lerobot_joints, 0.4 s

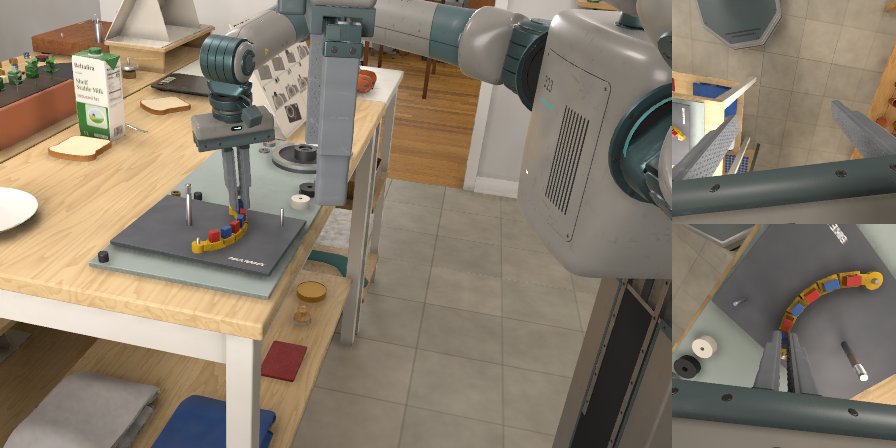R joints 94 48 -100 110 -89 89 -45, 550 -286 58, -7 -9 -99, 95 28 -10, 9. L joints 132 48 -100 116 124 -97 67, 458 242 353, 0 0 -100, 0 100 0, 128. Torso joints 711. Base. Camera 514 784 565, -12 -88 -45, -99 9 7
{"right_j1.pos": 94.2, "right_j2.pos": 48.5, "right_j3.pos": -100.5, "right_j4.pos": 110.3, "right_j5.pos": -88.9, "right_j6.pos": 88.8, "right_j7.pos": -45.3, "right_grip.pos": 7, "left_j1.pos": 132.5, "left_j2.pos": 48.3, "left_j3.pos": -100.3, "left_j4.pos": 116.0, "left_j5.pos": 124.5, "left_j6.pos": -97.5, "left_j7.pos": 67.5, "left_grip.pos": 100, "t1.pos": 711.4, "forward.pos": 0.0, "left.pos": 0.0, "turn_left.pos": 0.0}

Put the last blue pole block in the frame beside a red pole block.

{"right_j1.pos": 92.9, "right_j2.pos": 51.7, "right_j3.pos": -99.5, "right_j4.pos": 112.8, "right_j5.pos": -91.0, "right_j6.pos": 84.4, "right_j7.pos": -45.8, "right_grip.pos": 0, "left_j1.pos": 132.4, "left_j2.pos": 48.3, "left_j3.pos": -100.3, "left_j4.pos": 115.8, "left_j5.pos": 124.4, "left_j6.pos": -97.5, "left_j7.pos": 67.3, "left_grip.pos": 100, "t1.pos": 711.2, "forward.pos": 0.0, "left.pos": 0.0, "turn_left.pos": 0.0}
